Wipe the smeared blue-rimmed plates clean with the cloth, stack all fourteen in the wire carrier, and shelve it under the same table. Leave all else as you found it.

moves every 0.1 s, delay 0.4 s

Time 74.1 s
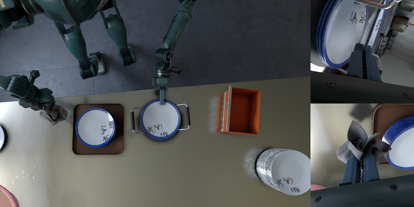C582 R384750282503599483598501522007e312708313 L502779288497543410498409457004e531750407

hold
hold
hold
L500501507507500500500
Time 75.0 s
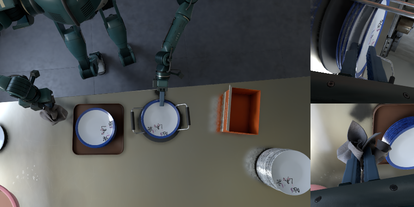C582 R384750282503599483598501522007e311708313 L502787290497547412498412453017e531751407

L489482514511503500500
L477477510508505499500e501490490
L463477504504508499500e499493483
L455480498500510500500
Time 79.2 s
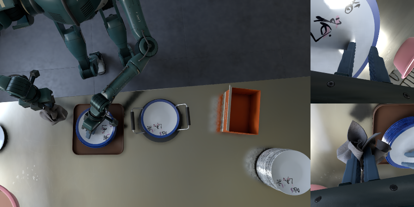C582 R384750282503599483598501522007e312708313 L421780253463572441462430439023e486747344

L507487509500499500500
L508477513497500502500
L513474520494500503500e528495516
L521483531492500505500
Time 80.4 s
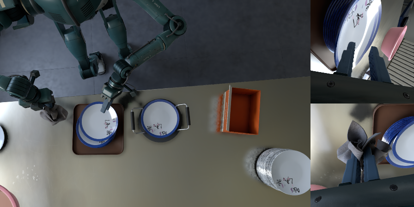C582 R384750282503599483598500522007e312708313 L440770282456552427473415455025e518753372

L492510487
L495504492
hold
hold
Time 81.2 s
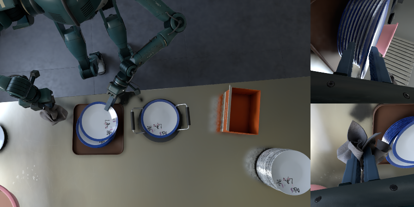C582 R384750282503599483598501522007e312708313 L439780283452541422479409465025e517763379

L500501500
hold
hold
hold
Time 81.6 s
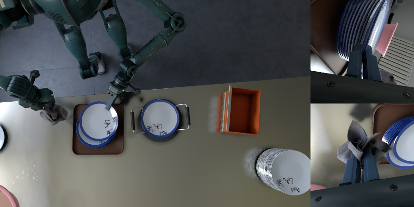C582 R384750282503599483598501522007e312708313 L440780283452540422479408466004e517763379

L500493500499500501500
L500482499497500502500
L502471499495500503500
L507467500494499503500
L520466502496496502500
L533468504498492502500
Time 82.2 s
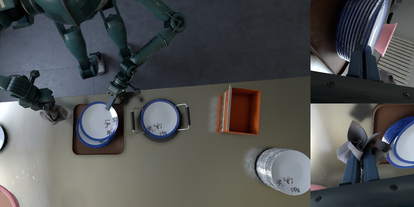C582 R384750282503599483598501522007e312708313 L439779282452539422480408466003e517763379

L545480505498489501500
L552492505499487501500
L556499505500487501500
L556500505499487500500
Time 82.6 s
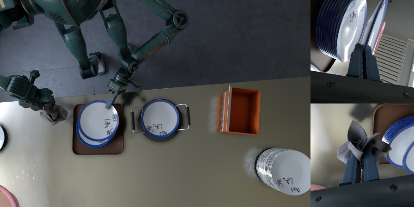C582 R384750282503599483598501522007e312708313 L444766282453533418483406471003e520759381

L556502505499487500500
L554502505499487500500
L554501505499487500500
L549500505499488500500
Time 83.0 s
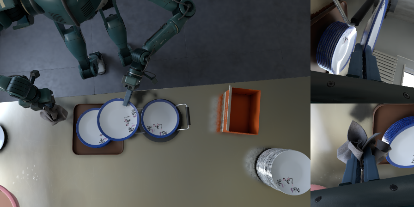C582 R384750282503599483598501522007e312708313 L466761285469533411490405469003e527754393

L538500504500491500500
L525501503500494500500
L512499501
L503499500
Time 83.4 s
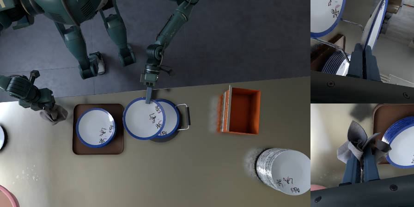C582 R384750282503599483598501522007e312708313 L490762287487532406496405468003e531751405

L500499500499500500500
hold
hold
L499508499502500500500
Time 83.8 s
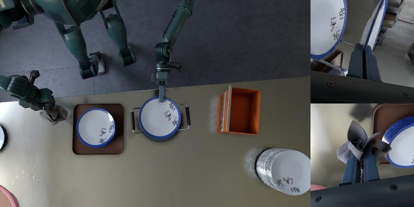C582 R384750282503599483598501522007e312708313 L502762289496533406499405467003e532748410

L499519497506500499500
L499530496507500499500
L500536497505500500500
L500537499503500500500
L500531500502500500500
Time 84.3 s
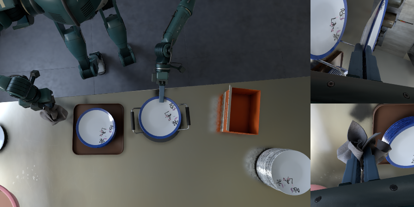C582 R384750282503599483598501522007e312708313 L502763289496534406499406466003e532748409

L500522500
L500513500501500500513
L500506500
hold
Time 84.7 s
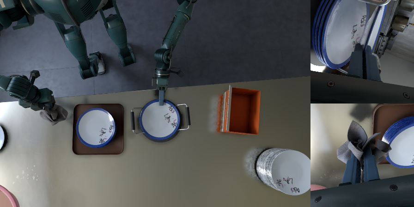C582 R384750282503599483598501522007e312708313 L501778288496542409498409458003e530753407

hold
L500500501
hold
hold
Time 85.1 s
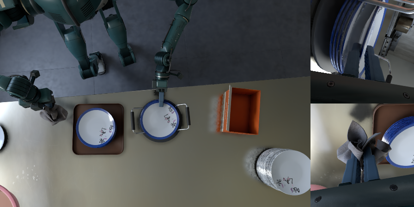C582 R384750282503599483598501522007e312708313 L501785287496544410498410456015e529755407

hold
L500500506506500499500
L501501512513500499500
L501501515516500499500
L500502515516500500508
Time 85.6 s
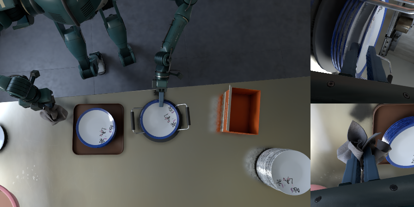C582 R384750282503599483598501522007e312708313 L501785288496544410498410456016e529755407

L500498514516500500500
L498493515515501499500
L491483514512502499500
L481478512509504500500
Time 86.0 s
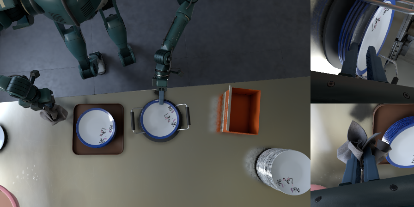C582 R384750282503599483598501522007e312708313 L502785292497557418497418443016e531750406

L466478505504507500500
L456481499501510500500
L451483494500511500500
L451484490499511500500
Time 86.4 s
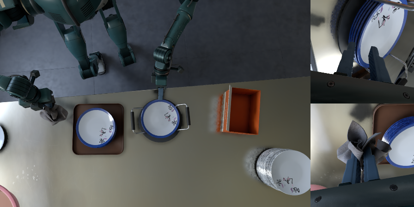C582 R384750282503599483598501522007e312708313 L500782298497573432496432427024e532745403

L453485484499510500500
L457485477499509500500
L461486471499508500500
L464487466500508500500
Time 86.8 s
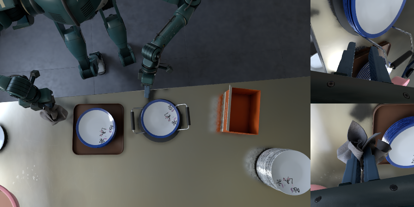C582 R384750282503599483598501522007e312708313 L483773298488576436486435425024e530746394

L467487464500508500500
L467487463499508501500
L468488462499507501500
L469489462499507500500
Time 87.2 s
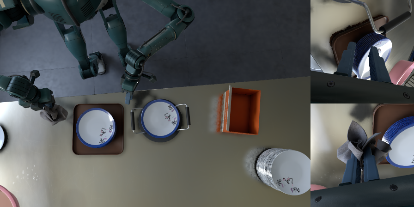C582 R384750282503599483598501522007e312708313 L464767288479575437476434429024e522747376

L469489464499507500500
L472489468499506500500
L480492476499505501500
L488495484499503501500
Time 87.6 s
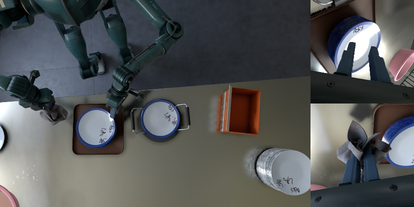C582 R384750282503599483598501522007e312708313 L449761272472575440468434432024e510744359

L495497492
L498498497
hold
hold
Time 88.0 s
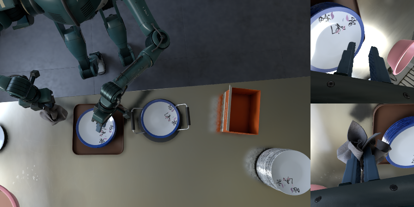C582 R384750282503599483598501522007e312708313 L437757258466574443462433436024e496740348

hold
hold
L495507498
L489514496
L481523494e489508497
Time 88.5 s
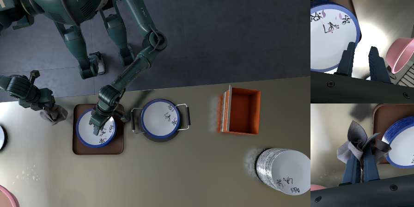C582 R384750282503599483598501522007e312708313 L436756256465574442461433437024e494739346

L476530492499500500500e484511495
L473533491499500501500e481513495
L474533492499500501500
L483531495
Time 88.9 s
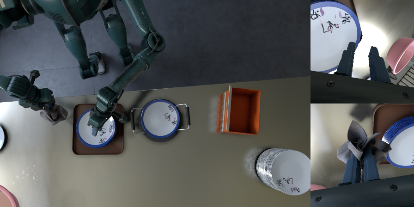C582 R384750282503599483598501522007e312708313 L433760254465574442461433437024e493741346

L492528498
L498520499
L500515500
L503507505
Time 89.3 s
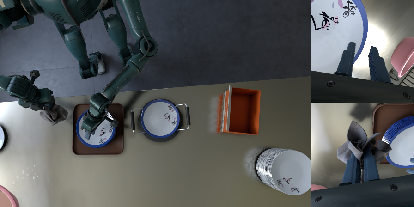C582 R384750282503599483598501522007e312708313 L422773251464573442462432438024e485746343

L507505510
L510505513
L510505514
L510506514
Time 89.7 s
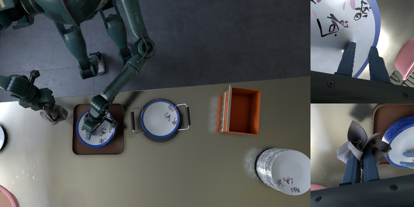C582 R384750282503599483598501522007e312708313 L420782251464572441462431439023e482750344

L509505513
L507497510501500499500
L507488509500500500500
L509477513497500502500
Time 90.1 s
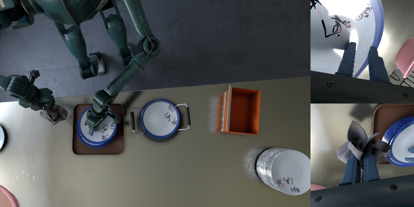C582 R384750282503599483598500522007e312708313 L423781256463572440463430439022e488752347

L514473521494500503500
L520483531492500505500
L525495539490500507500
L528499543489500507500
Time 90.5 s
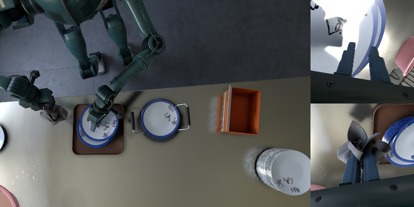C582 R384750282503599484598501522007e312708313 L426778261463571440463429440024e493752349

L527501542489500507500
L521508533489500507500
L513517522490500506500
L503520506493500504500
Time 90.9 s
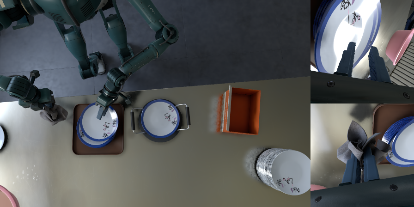C582 R384750282503599483598500522007e312708313 L434772273459561432468421448024e508755362

L496520493496501503500
L491515486
L492510487
L495504492
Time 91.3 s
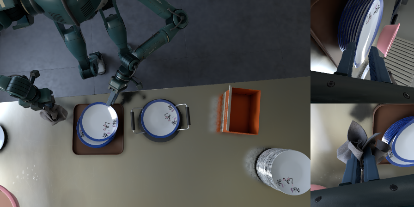C582 R384750282503599483598500522007e312708313 L443776288454544423477410463024e519763383

hold
hold
L500500500500499500476
hold
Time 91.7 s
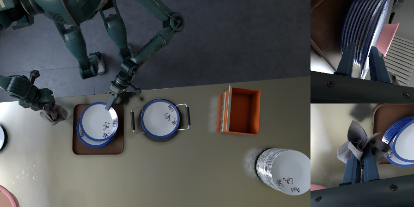C582 R384750282503599483598501522007e312708313 L440782283452541422479409465024e516767382

L500500500
hold
hold
hold
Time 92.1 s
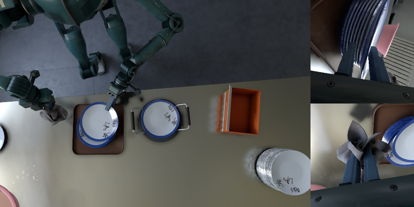C582 R384750282503599483598501522007e312708313 L440782283453541422479409465023e515767381

hold
hold
L501493501499501500500
L501483501497501501500
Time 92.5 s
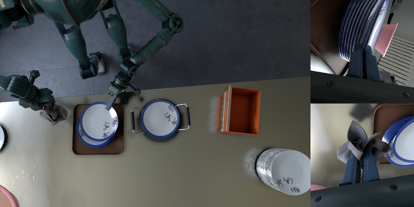C582 R384750282503599483598501522007e312708313 L440781283452540422479408466003e515768381

L503472501495500503500
L507467502495498504500
L519464503496496503500
L532465504497493501500
L544476505499490500500
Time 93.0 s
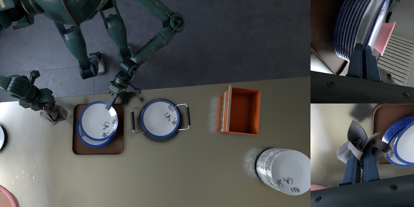C582 R384750282503599483598501522007e312708313 L440776283452538421480407468003e516766381

L551490505499487501500
L555498504499486501500
L556501505499487500500
L557501505500487500500
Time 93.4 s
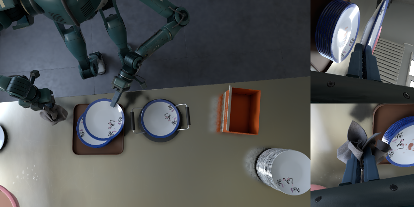C582 R384750282503599483598501522007e312708313 L451762284458533416485406471003e521761385

L555501505500487501500
L554501505499487500500
L550502505499488500500
L537500504499491500500
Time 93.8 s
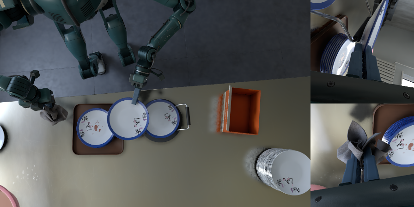C582 R384750282503599483598500522007e312708313 L475761287475533409491406468003e527757397

L524500502500494500500
L512500501
L504499500499499500500
hold
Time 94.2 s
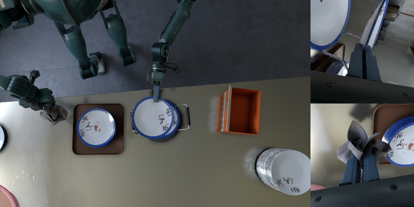C582 R384750282503599483598501522007e312708313 L497762289492533406497406467003e531752408

hold
L499499501499500500500
hold
L500499500
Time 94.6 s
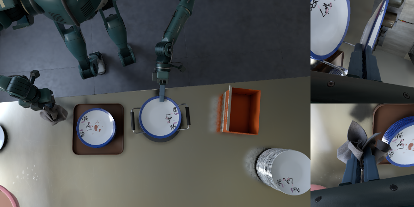C582 R384750282503599483598501522007e312708313 L502762290496533406499406467003e531751411

R504501498 L500504499501500500500
R511503495 L499512497503500500500
R521507490499500499500 L499522496505500500500
R531510485 L499531497506500500500
R539512481499500500500 L500534498505500500500
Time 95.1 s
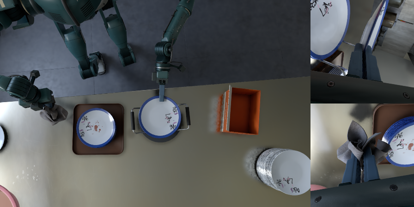C582 R384750282503599483598501522007e312708313 L502762290496533406499406467003e531751411

R543513479498500500500 L500531499503500500500
R543513479 L500524500501500500500
R543513479498500499500e544502491 L500516500
R543515480 L500509500501500500513
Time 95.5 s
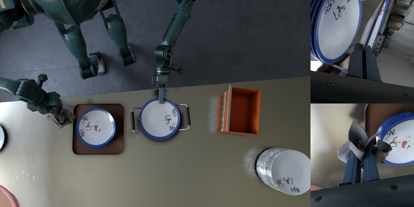C582 R393753278504598483598500522007e320709309 L501771288496540409499408460003e530753408

R541518481498499499500 L500503500
R532525484
R519533490
R508536496
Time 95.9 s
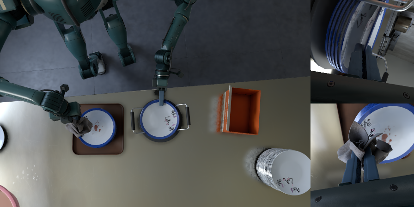C582 R412759269504598481598500521007e339710304 L501783288496543410498410457003e528757408

R502534499
R500526500
R500520500
R500512500
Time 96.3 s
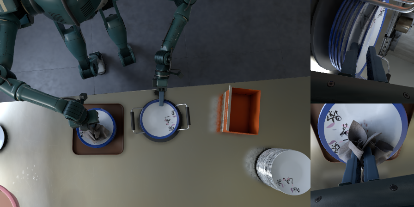C582 R426770262505598480598500522007e354716303 L501783288496544410499410456016e528757408

R500506500
hold
hold
R507502503 L500501506507500499500
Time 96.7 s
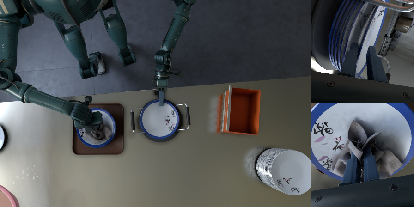C582 R427782262505598480598500522007e355722302 L501783288496544410499410456016e528757408

R514502503 L500501512514500499500
R513502496 L501501514517500499500
R506502487 L501502515518500499508
R494502484 L500496516517500500500
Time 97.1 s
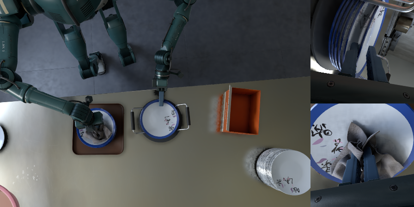C582 R427783262505598479598500522007e355722302 L501784289497545411498411455016e528757408

R484502487 L498487515514501500500
R479502495 L490482512510502499500
R479502504 L483483509507504499500
R483502513 L487490504
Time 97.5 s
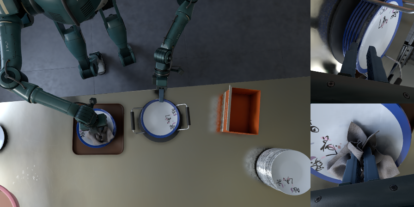C582 R431783259505598479598500522007e361723303 L502784295498566425498425434022e531751406

R489502519
R500502521
R509502519 L501500500
R516502513
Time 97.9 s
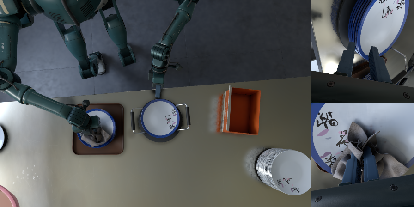C582 R423783258505598479598499522007e354723302 L497777300496576435494435424024e532747402

R520502506
R520502496
R517502487
R508502481
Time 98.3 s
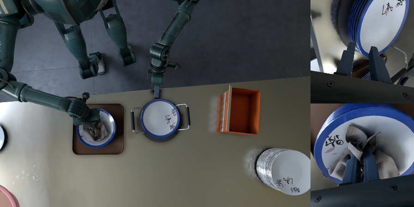C582 R424783266505598479598500522007e350722302 L497776300495576435494435424024e531747402

R499502479
R490502482
R483502487
R479502495
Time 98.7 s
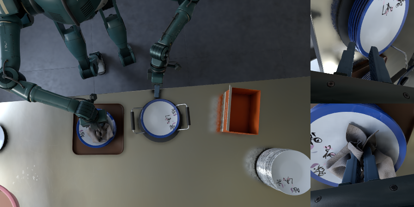C582 R432783263505598479598500522007e359722303 L497776300495576435494435424024e531747402

R478502504
R483502513
R490502519 L498499499
R500502521 L487496499500503500500
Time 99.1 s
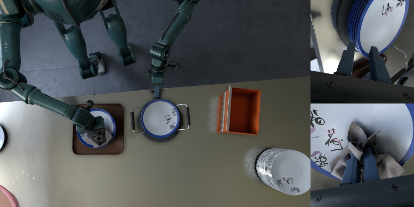C582 R427783257505598479598499522007e359723303 L497776300495576435494435424024e531747402

R508502519 L474493498500506500500
R516502513 L469492498500507500500
R521502505 L469492497500506500500
R521502496 L469491495499507500500
